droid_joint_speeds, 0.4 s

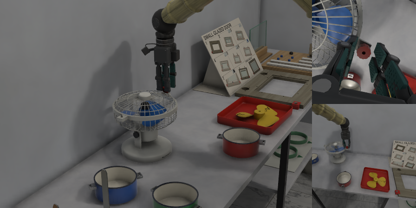R joints 137 -15 -26 91 34 -58 156, 809 -297 213, -1 0 -100, -11 -99 0, 33. Torso joints 579. Camera 294 1286 822, 31 -87 -38, -95 -32 -2

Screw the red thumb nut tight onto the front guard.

[0.09, 0.18, 0.22, 0.00, -0.32, 0.10, -0.84, 0.70, 0.003]
